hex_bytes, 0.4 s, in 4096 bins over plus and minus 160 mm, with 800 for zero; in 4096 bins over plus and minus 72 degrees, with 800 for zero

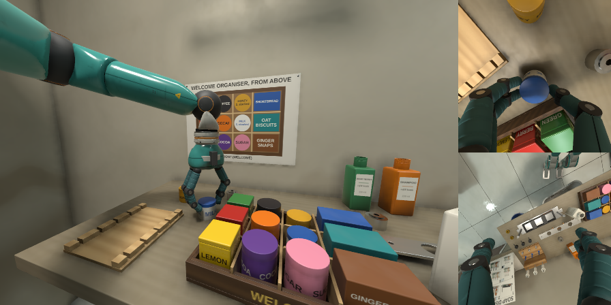R 470 -208 -7, 0 100 1, -76 -1 65, 126, tips 0 -75 146, 12 74 147, -12 74 147. L -55 178 368, -1 100 0, 84 1 55, 41, tips 0 30 146, 12 -28 147, -12 -27 147. Base. Head 40 8. Camera 219, 0 14 99, 100 0 0

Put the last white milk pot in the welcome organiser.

8008008008008008000008008008008008008008008008008017FF7B5800800800D198007697DB80087A7D98008567DD800800800800800
